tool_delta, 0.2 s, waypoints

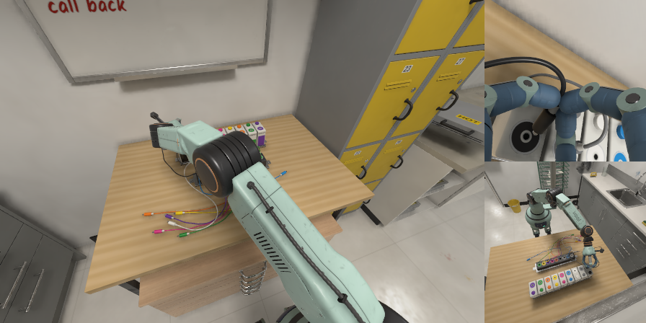R -292 479 698, -14 50 85, 96 -15 24, 2, tips 0 -13 133, 2 2 133, -9 6 132. Base. Camera 646, 0 70 72, 100 0 0

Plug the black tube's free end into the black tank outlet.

R493499504500500500498t500503498i495497496m503498498 B500500500
